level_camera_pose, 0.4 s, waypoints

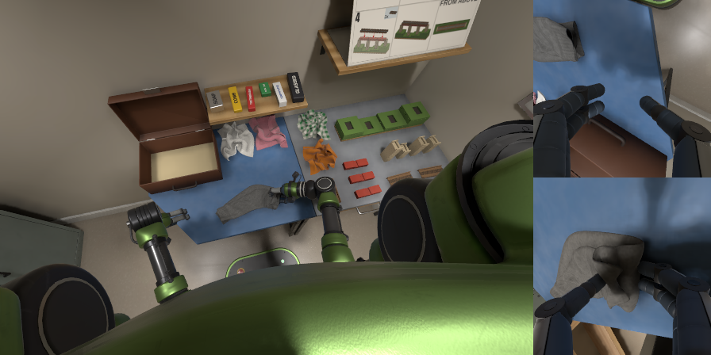R 46 911 320, -49 87 9, 86 50 -14, 37, tips 0 -27 145, 12 27 147, -12 27 146. L -342 852 204, 29 90 34, -83 41 -38, 42, tips 0 30 145, 12 -29 147, -12 -29 146. Base. Camera 939, 0 91 41, 100 0 0
R512728330451587509586550486037t500500500i500500500m500500500 L414713301529590534417541462042t500500500i500500500m500500500 B500500500

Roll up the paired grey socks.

R512729330451587508586550486019t500510497i500493499m500493499 L414713301528590533417540462041m500501500
